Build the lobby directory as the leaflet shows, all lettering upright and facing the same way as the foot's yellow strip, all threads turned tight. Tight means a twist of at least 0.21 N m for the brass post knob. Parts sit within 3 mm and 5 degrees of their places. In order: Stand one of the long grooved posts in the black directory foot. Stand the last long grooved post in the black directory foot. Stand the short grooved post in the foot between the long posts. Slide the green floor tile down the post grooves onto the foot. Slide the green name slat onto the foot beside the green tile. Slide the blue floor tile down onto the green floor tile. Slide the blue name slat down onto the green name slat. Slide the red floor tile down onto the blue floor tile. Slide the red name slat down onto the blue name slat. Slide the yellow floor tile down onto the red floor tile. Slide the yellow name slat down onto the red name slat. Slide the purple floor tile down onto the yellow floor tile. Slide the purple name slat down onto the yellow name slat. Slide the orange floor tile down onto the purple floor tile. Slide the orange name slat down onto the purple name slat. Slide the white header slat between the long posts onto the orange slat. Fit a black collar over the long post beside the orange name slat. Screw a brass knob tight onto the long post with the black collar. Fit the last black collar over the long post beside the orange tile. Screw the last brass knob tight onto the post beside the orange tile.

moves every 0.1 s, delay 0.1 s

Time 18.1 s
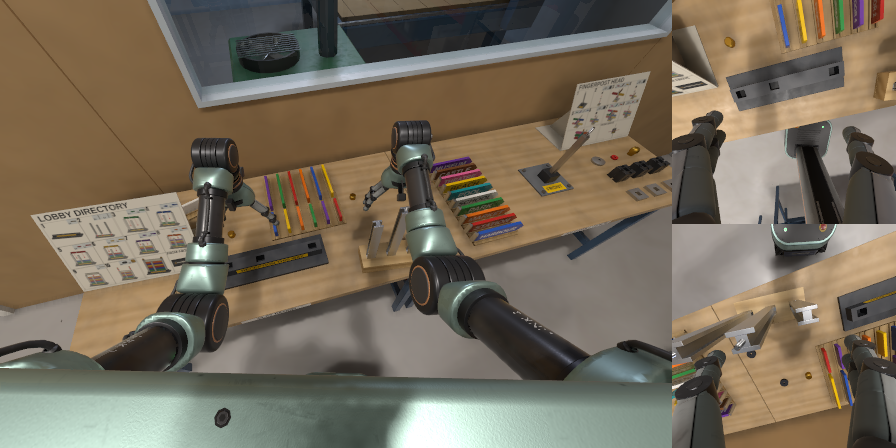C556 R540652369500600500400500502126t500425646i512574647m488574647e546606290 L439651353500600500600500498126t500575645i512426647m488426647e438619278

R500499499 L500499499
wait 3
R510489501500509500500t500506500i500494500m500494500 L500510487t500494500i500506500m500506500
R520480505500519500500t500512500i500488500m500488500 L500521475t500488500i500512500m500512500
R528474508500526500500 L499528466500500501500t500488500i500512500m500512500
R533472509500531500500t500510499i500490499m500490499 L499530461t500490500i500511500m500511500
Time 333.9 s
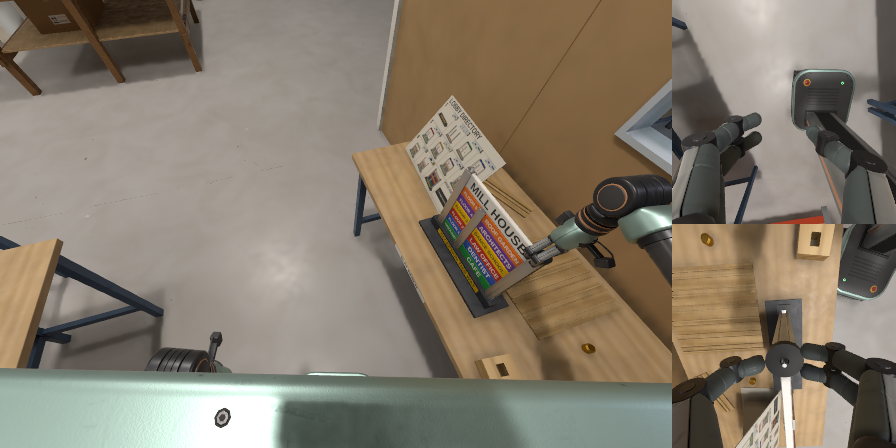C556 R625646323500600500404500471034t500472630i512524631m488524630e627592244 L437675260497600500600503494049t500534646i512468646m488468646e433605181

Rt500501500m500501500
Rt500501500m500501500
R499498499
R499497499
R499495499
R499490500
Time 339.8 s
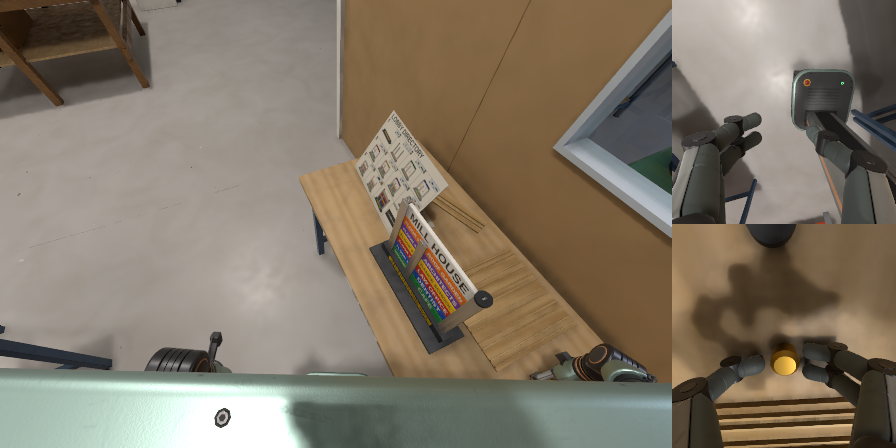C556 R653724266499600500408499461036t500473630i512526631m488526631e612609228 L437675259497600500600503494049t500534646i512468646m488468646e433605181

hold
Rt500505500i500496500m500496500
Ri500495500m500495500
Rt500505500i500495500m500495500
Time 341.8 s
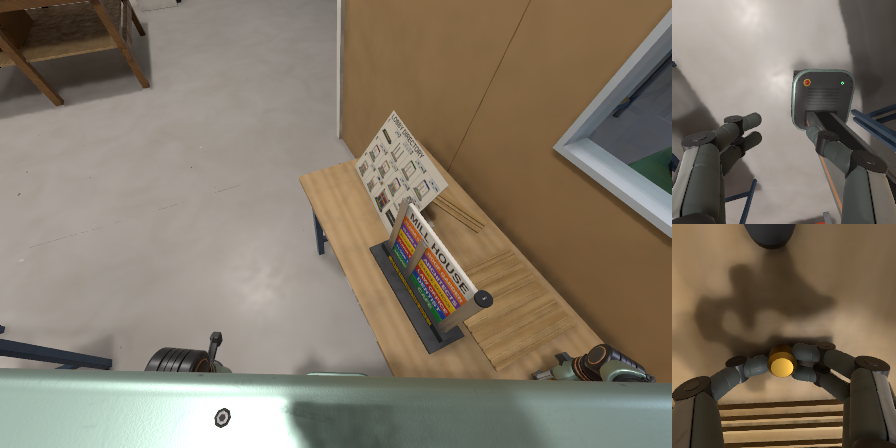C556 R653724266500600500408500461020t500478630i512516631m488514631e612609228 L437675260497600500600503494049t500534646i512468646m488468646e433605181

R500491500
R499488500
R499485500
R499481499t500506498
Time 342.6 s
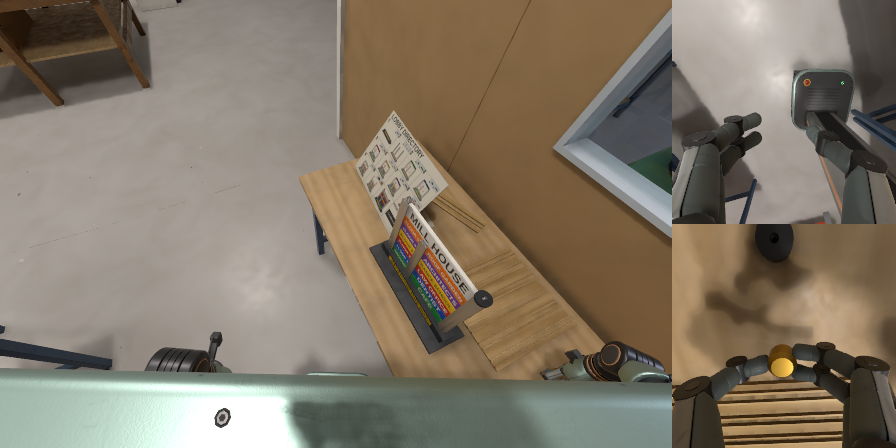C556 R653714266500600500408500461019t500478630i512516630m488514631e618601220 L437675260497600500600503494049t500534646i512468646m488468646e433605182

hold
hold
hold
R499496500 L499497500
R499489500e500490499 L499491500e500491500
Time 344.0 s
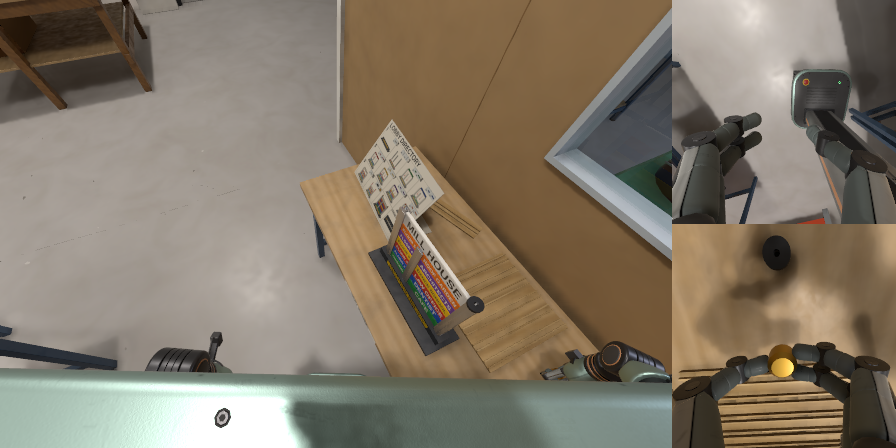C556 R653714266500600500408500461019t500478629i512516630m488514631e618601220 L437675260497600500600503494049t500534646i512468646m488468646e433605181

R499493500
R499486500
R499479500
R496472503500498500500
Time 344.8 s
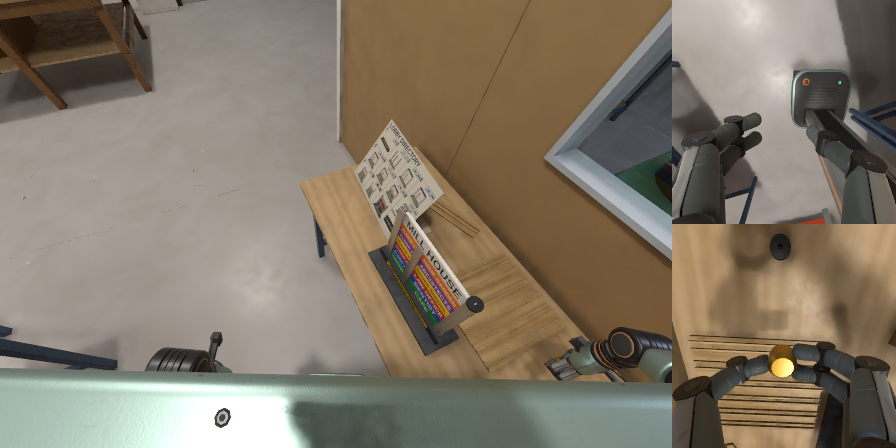C556 R647699271500600500413500451019t500478629i512516630m488514631e628585217 L437675260497600500600503494049t500534646i512468646m488468646e433605182

R465465530500481501500
R466465529500481501500
R465465529500481500500
R466466529500482500500
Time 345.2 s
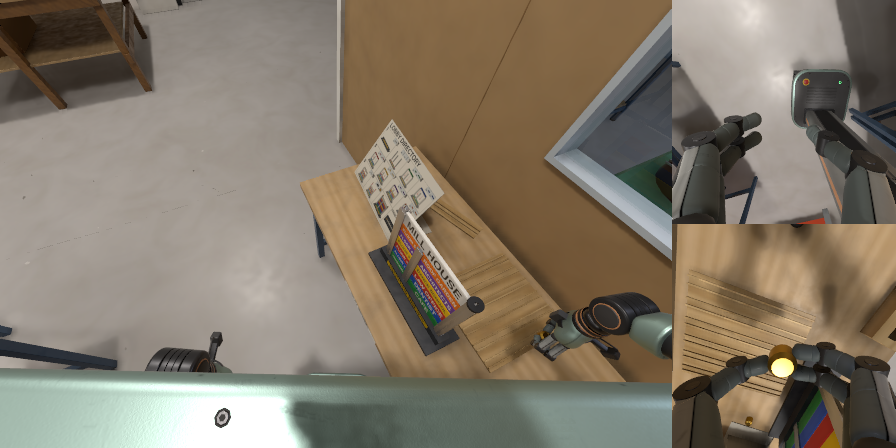C556 R631682286500600500433500425019t500478629i512516630m488514631e634573224 L437675260497600500600503494049t500534646i512468646m488468646e433605181

R466466529500481501500
R466466529500481501500i500493497
R466466529500482500500
R466466529500482500500
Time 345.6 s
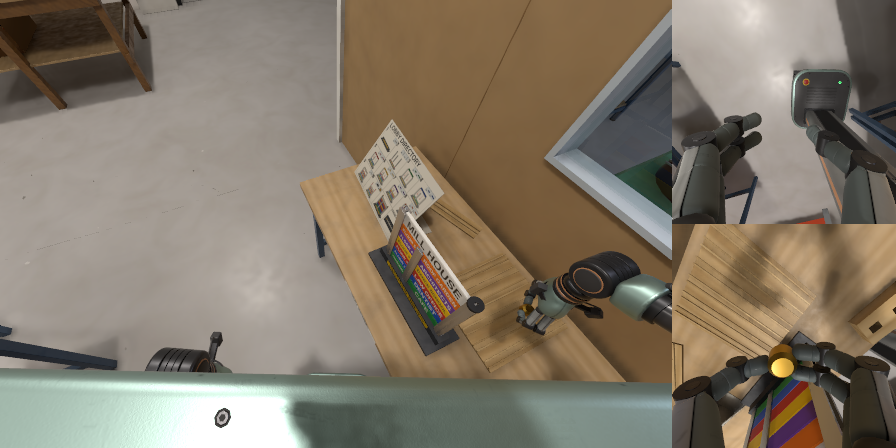C556 R616667299500600500458500409019t500478629i512516631m488514631e634575228 L437675260497600500600503494049t500534646i512468646m488468646e433605181

R466466529500481500500
R466467528500481500500
R470471525500484500500
R477478519500488499500
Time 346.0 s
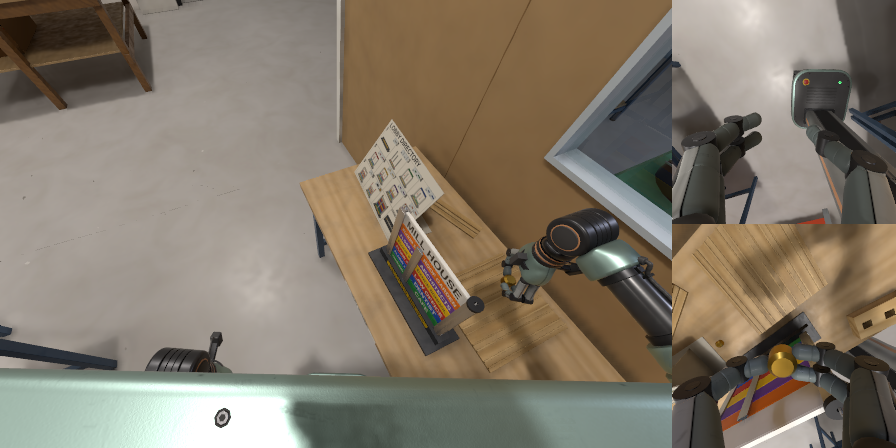C556 R602652311499600500484500401019t500478629i512516631m488514631e624596233 L437675260497600500600503494049t500534646i512468646m488468646e433605181

R486487510500493499500
R495495502
hold
hold
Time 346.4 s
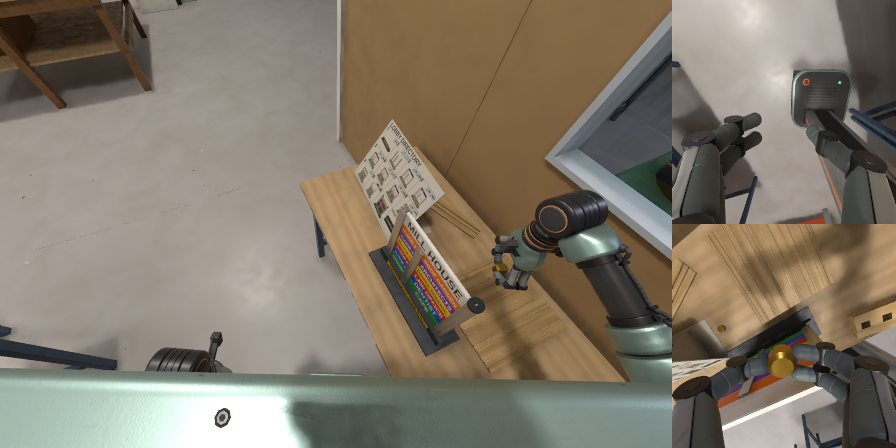C556 R597648315500600500493500400019t500478629i512516631m488514631e616606240 L437675259497600500600503494049t500534646i512468646m488468646e434605181

hold
hold
Rt500506498i500493496m500495498
R499500500
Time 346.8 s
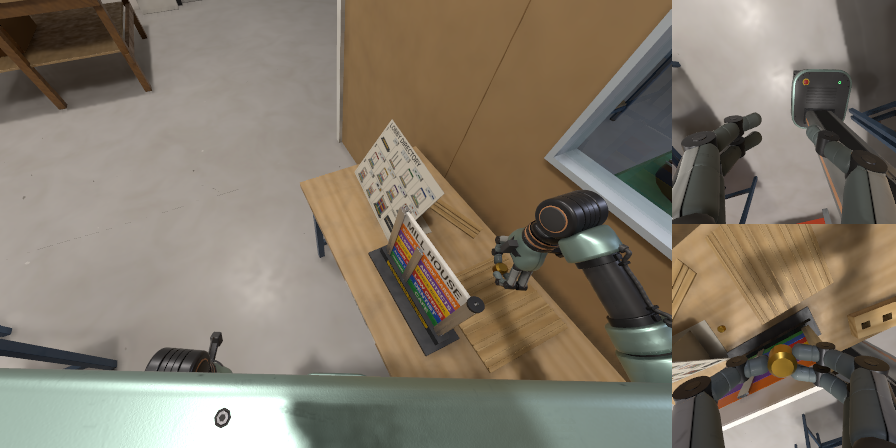C556 R597648315500600500493500400019t500478629i512516631m488514631e616606240 L437675260497600500600503494049t500534646i512468646m488468646e433605181

hold
R500499499
hold
hold
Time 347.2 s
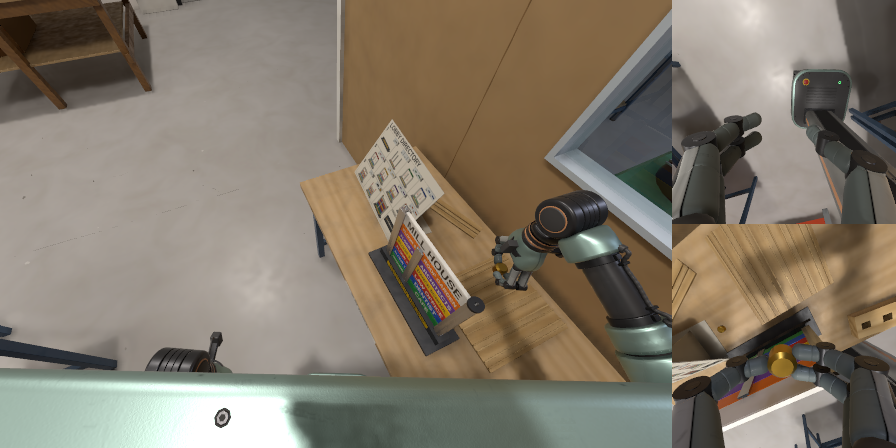C556 R597648315500600500493500400019t500478630i512516631m488514631e615606240 L437675260497600500600503494049t500534646i512468646m488468646e433605181

B500503498
B501514491
B502529481
B503542472
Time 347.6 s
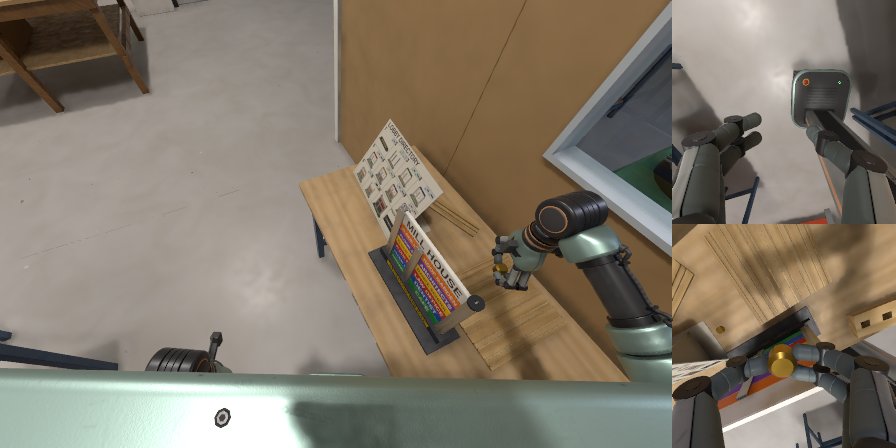C556 R596649315500600500493500400019t500478630i512516631m488514631e614606241 L436674260496600500600504494049t500534646i512468646m488468646e432605181

B504551466
B504558462
L497500500 B504558462
B504553465
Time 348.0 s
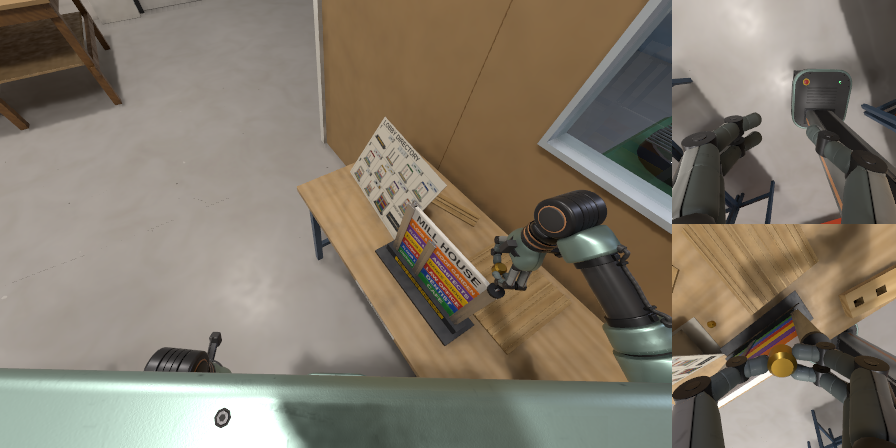C556 R597648315500600500493500400019t500478630i512516631m488514631e619607242 L437675260497600500600503494049t500534646i512468646m488468646e436605180

B504543471
B503533478
B501517488
hold
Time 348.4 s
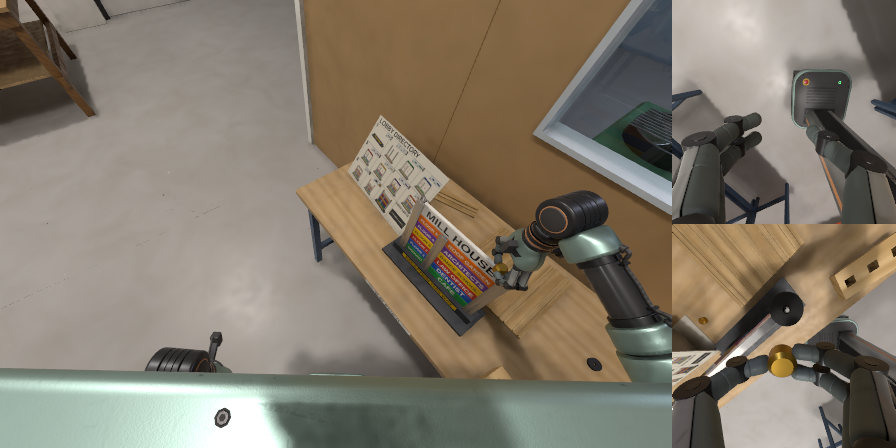C556 R598648315501600500493500400019t500478630i512516631m488514631e619606240 L438675259497600500600503494049t500534646i512468646m488468646e436605181

hold
hold
hold
hold
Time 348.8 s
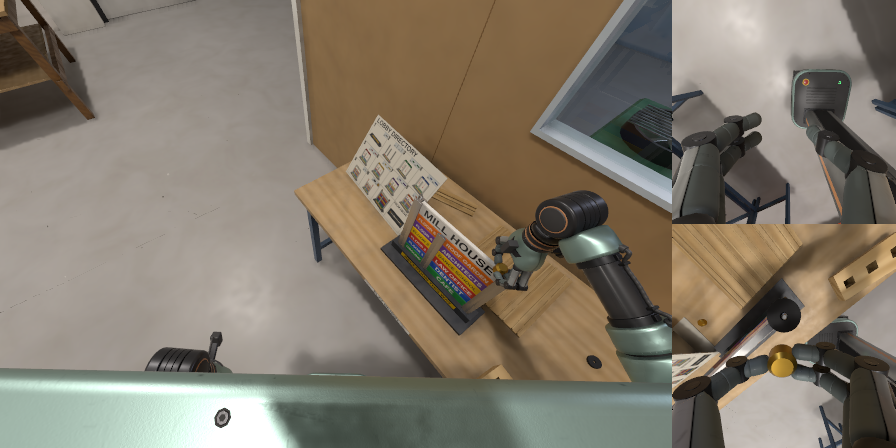C556 R597649315500600500493500400019t500478630i512516631m488514631e614606240 L436674260497600500600503494049t500534646i512468646m488468646e432605181

hold
hold
hold
Ri500492495
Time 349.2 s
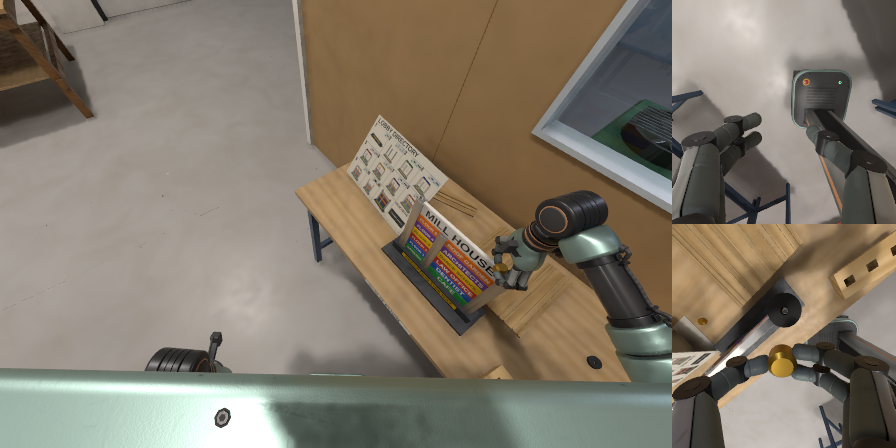C556 R598648315500600500493500400019t500478630i512516631m488514631e616606240 L437675259497600500600503494049t500534646i512468646m488468646e434605181

hold
R500499499
R502499500
R503498500
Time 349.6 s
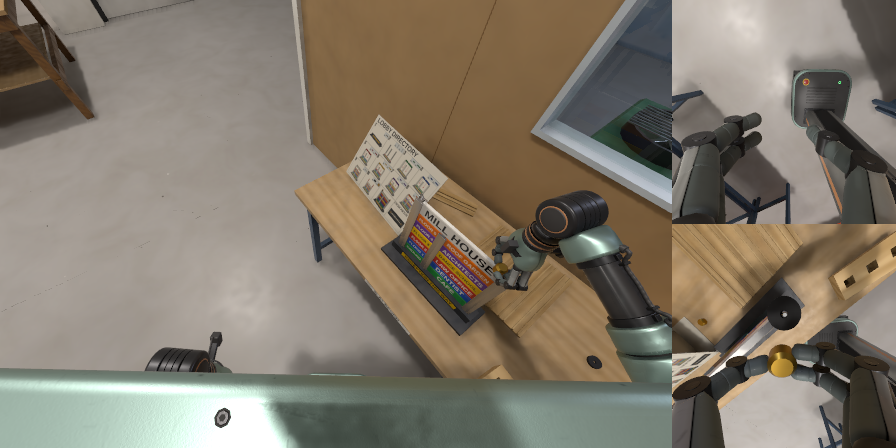C556 R598648315500600500493500400019t500478630i512516630m488514631e616606240 L437675260497600500600503494049t500534646i512468646m488468646e433605181

hold
R500499499
hold
hold
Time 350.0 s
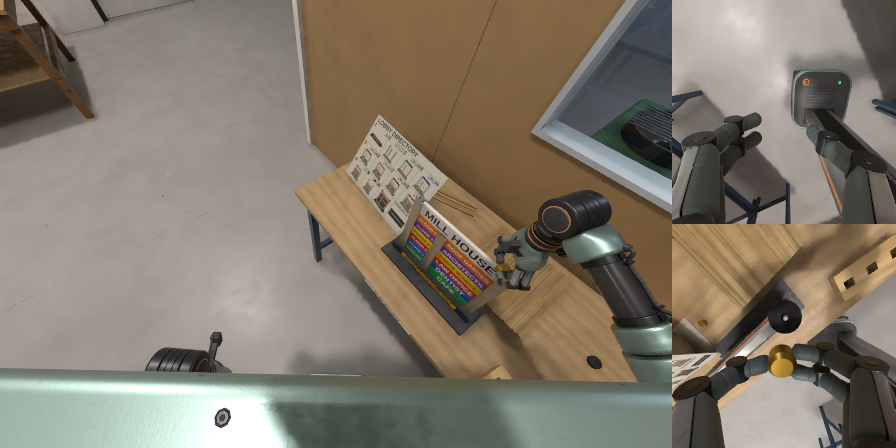C556 R599648315500600500493500400019t500478630i512516630m488514631e617605240 L437675260497600500600503494049t500534646i512468646m488468646e433605181

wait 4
R498498499
hold
hold
hold
R511501497
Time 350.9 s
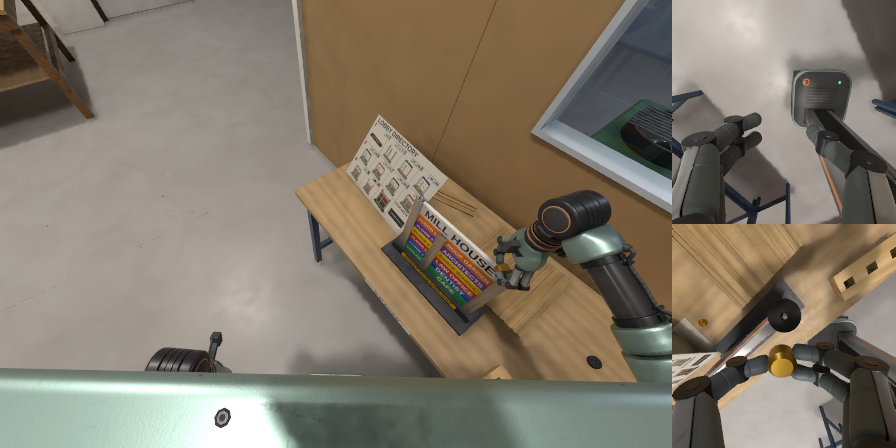C556 R598648315500600500493500400019t500478630i512516630m488514631e617605239 L437675260497600500600503494049t500534646i512468646m488468646e433605181

R522502495
R522502495
R516501496
R508500498
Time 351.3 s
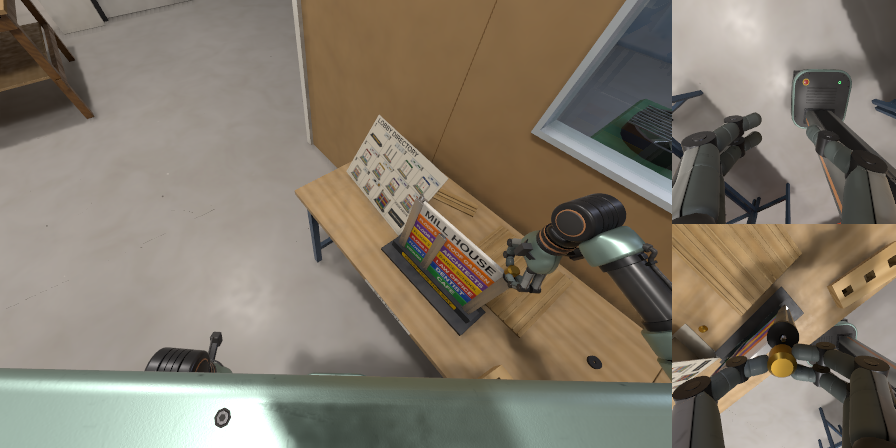C556 R605649314500600500493500400019t500478630i512516630m488514631e624596237 L437675259497600500600503494049t500534646i512468646m488468646e433605181

R501500499
R498501500
R498502500
R499502499
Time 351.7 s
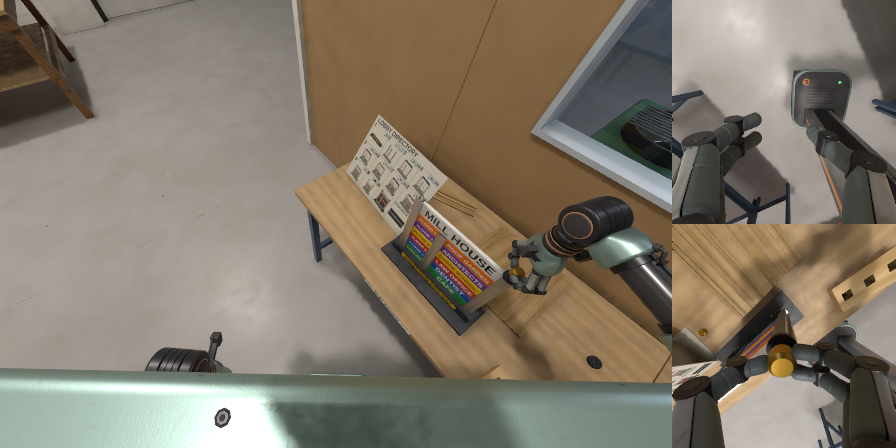C556 R608650313500600500493500400019t500478630i512516630m488513631e625594236 L437675260497600500600503494049t500534646i512468646m488468646e433605181

R500502499
R499503499
R499503499
hold
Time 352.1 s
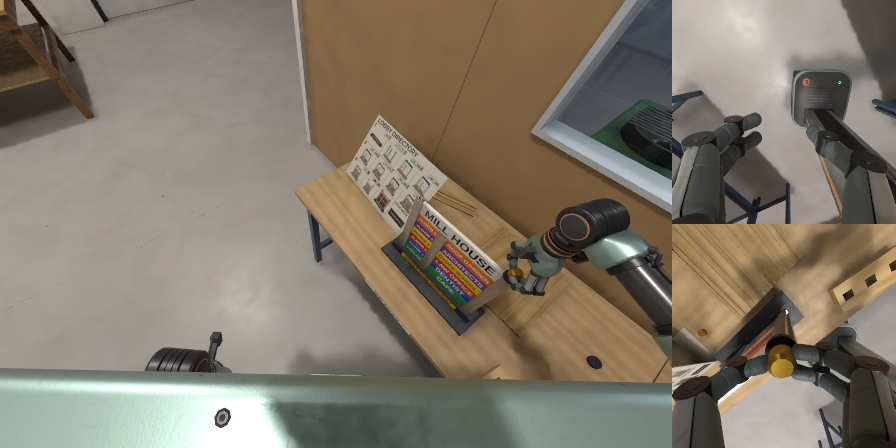C556 R607651313500600500493500400019t500478629i512515630m488513631e625595236 L437675260497600500600503494049t500534646i512468646m488468646e433605181

R499502500
hold
hold
hold
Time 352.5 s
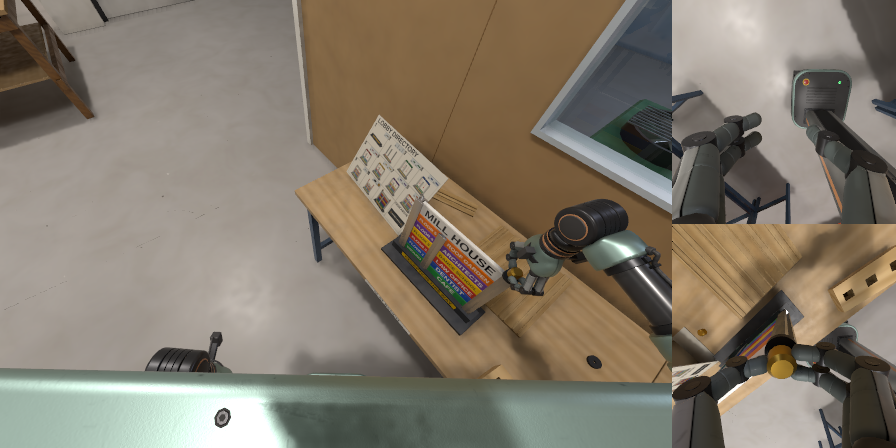C556 R608652314500600500493500400019t500478629i512515629m488513630e624596236 L437675260497600500600503494049t500534646i512468646m488468646e433605181

hold
R500499500
R500496500
R500493500
R497492499
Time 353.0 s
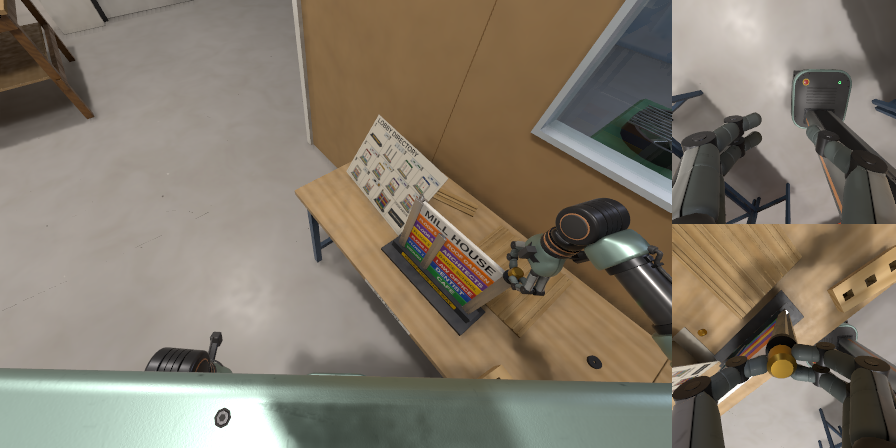C556 R608651313500600500493500400019t500478630i512515630m488513630e625595236 L437675260497600500600503494049t500534646i512468646m488468646e433605181

R487493500
R478494502
R477495503
R480496502
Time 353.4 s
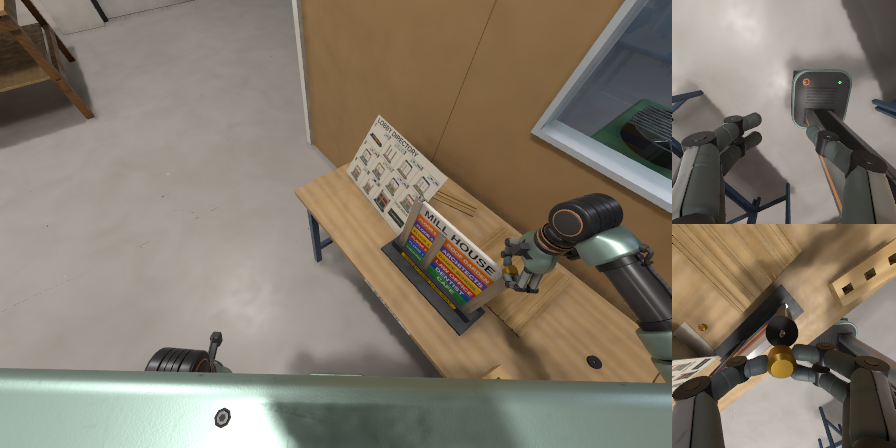C556 R602649314500600500493500400019t500478630i512515630m488513630e622599238 L437675260497600500600503494049t500534646i512468646m488468646e433605181

R488498501
hold
hold
hold
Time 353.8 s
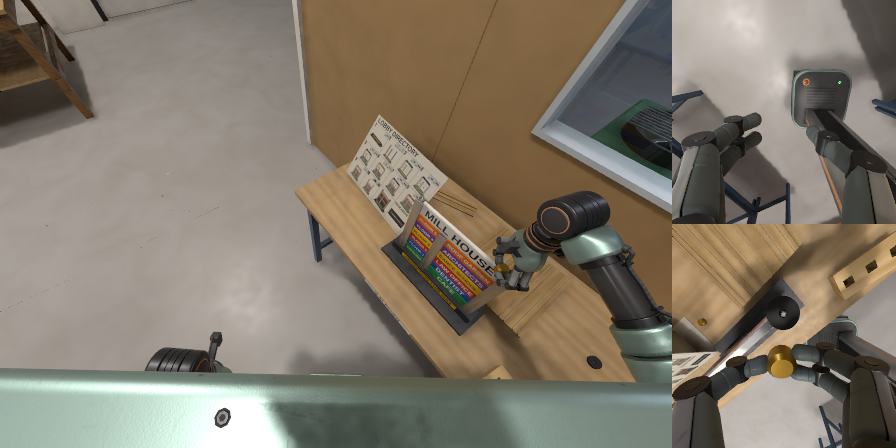C556 R598648315500600500493500400019t500478630i512515630m488513630e617605239 L437675259497600500600503494049t500534646i512468646m488468646e433605181

hold
hold
R511501498498500502500
R523502496496500503500
